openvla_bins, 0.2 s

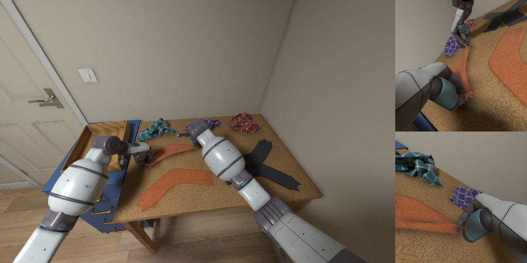R -10 81 924, 0 75 67, 4 -67 75, 0, tips 22 53 151, 29 72 153, 6 70 153. L -288 168 824, 0 74 67, -63 52 -58, 0, tips 22 -52 151, 30 -71 155, 6 -68 152. Base. Head -6 41. Camera 1505, 0 -75 -66

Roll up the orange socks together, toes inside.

128 118 116 127 129 129 0 128 128 128 128 128 128 128 128 128 128 118 117 125 128 130 0 128 127 128 128 128 128 128 128 128 128 128 128 128 128
